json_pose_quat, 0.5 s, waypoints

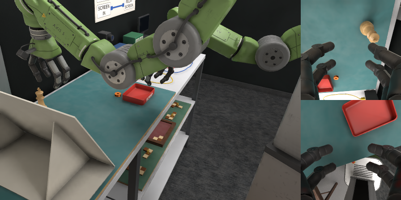R 420 59 941, 24 19 -95, 11 -98 -17, 56, tips 18 -37 138, 18 36 138, -18 36 138, -18 -36 138. L 542 392 977, 8 -10 -99, 92 38 4, 58, tips 18 37 147, 18 -37 147, -18 -37 147, -18 37 147. Base. Camera -225 635 1352, 65 -58 -50, -63 -77 7
{"right": {"position": [0.420, 0.059, 0.941], "rotation": [0.092, -0.987, -0.043, -0.126], "gripper": 0.056, "thumb": [0.018, -0.037, 0.138], "index": [0.018, 0.036, 0.138], "middle": [-0.018, 0.036, 0.138], "ring": [-0.018, -0.036, 0.138]}, "left": {"position": [0.542, 0.392, 0.977], "rotation": [0.062, 0.557, 0.828, -0.016], "gripper": 0.058, "thumb": [0.018, 0.037, 0.147], "index": [0.018, -0.037, 0.147], "middle": [-0.018, -0.037, 0.147], "ring": [-0.018, 0.037, 0.147]}, "base": [0.000, 0.000, 0.000]}

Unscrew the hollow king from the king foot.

{"right": {"position": [0.437, 0.105, 0.929], "rotation": [0.064, -0.927, -0.324, -0.178], "gripper": 0.058, "thumb": [0.018, -0.038, 0.138], "index": [0.018, 0.037, 0.138], "middle": [-0.018, 0.037, 0.138], "ring": [-0.018, -0.037, 0.138]}, "left": {"position": [0.594, 0.415, 0.978], "rotation": [0.000, 0.760, 0.650, 0.001], "ring": [-0.018, 0.038, 0.147]}}
